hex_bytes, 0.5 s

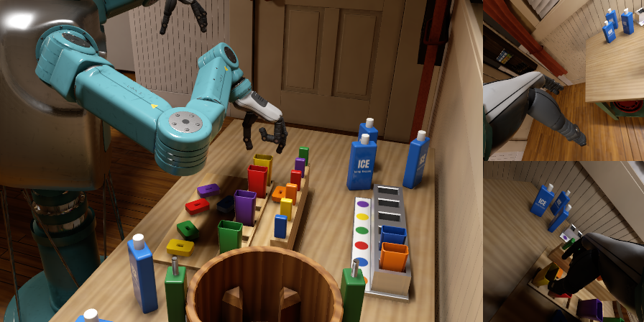R 55 504 996, 0 100 0, 96 0 -26, 36, tips 15 11 124, 15 82 125, 6 44 74. L -166 324 1383, 0 100 0, -96 0 -27, 96, tips 15 12 123, 21 -106 124, 4 -106 125. Base. Camera 628, 0 48 88, 100 0 0

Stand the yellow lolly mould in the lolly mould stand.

8057F59C48008007E5A05800800800800800800800800800800800800800800800000800800800800800800800800800800800800
